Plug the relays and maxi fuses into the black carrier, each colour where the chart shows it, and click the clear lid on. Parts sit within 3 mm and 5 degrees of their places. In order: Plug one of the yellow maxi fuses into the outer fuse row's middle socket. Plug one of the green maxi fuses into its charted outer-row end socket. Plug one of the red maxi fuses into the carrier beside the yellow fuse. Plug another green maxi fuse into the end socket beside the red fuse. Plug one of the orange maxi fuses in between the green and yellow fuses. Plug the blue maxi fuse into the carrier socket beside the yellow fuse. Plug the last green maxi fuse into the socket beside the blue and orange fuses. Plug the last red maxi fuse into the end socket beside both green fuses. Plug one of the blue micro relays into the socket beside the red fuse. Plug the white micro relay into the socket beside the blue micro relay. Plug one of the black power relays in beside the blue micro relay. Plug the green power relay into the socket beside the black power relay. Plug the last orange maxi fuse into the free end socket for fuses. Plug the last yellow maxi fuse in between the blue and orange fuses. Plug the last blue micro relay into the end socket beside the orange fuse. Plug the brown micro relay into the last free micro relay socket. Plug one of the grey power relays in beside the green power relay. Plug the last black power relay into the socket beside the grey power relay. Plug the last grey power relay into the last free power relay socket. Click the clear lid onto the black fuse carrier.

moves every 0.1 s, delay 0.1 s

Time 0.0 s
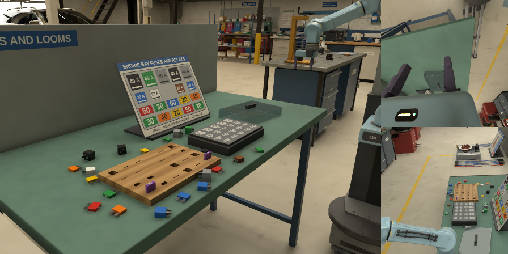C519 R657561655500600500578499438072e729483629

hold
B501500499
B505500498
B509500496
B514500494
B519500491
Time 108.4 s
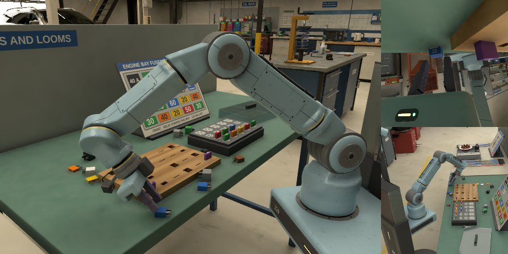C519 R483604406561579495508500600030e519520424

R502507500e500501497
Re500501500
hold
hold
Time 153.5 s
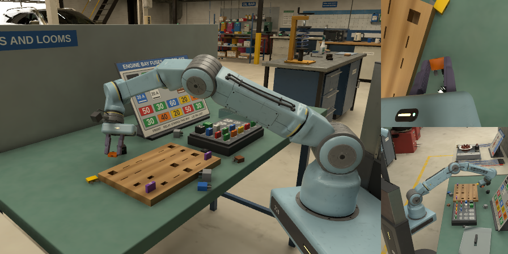C519 R439601470497583444400499505028e509536460

R557497517501469499500
R556497516500470499500
R550500515500473499500
R540503512501478499500
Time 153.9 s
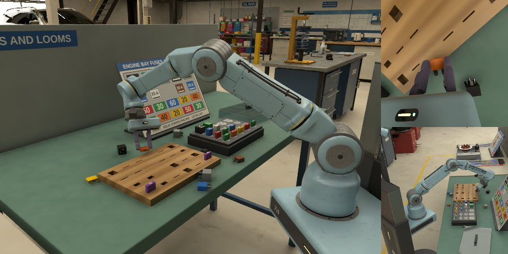C519 R463600477521583449408499461028e517526465

R525508508501486499500
R513511504500493499500
R505508502
hold
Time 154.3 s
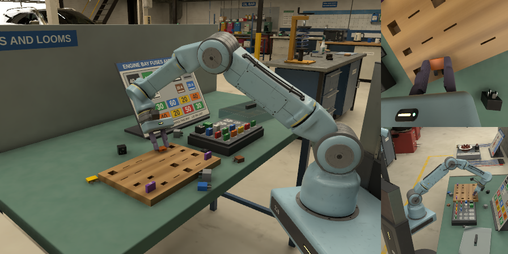C519 R475603481532583455419500441028e520522466

hold
hold
R500501500500500500510
R499501500500500500507
hold
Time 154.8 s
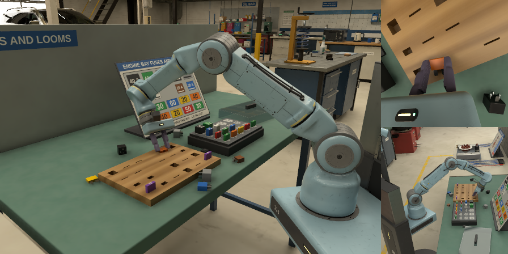C519 R475603481533583455419500441028e520523466

hold
hold
R499500499
R499499499503500502500
R500498500507500505500
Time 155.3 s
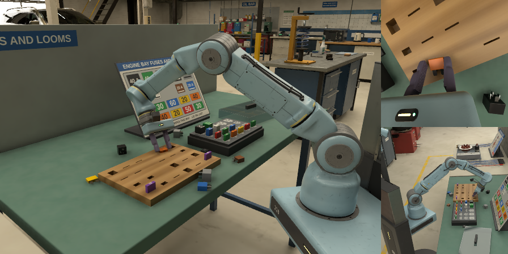C519 R475604481533583455419500441035e519523466

R500498500513500509500e507481473
R500500500520500514500e508476452
R499500499525500518500e511475440
R500499501525500518500e512480440
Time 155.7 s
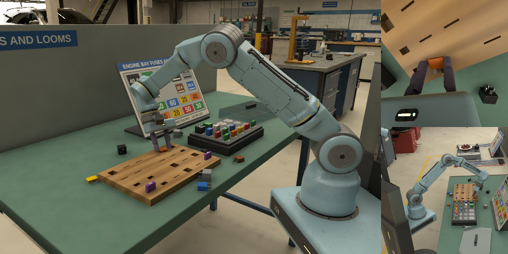C519 R475604481521594472419500441035e522515454

R500498502525500518500
R499499501525500517500e515488451
R500500500524500517500e511496447
R499501499524500517500e509503446
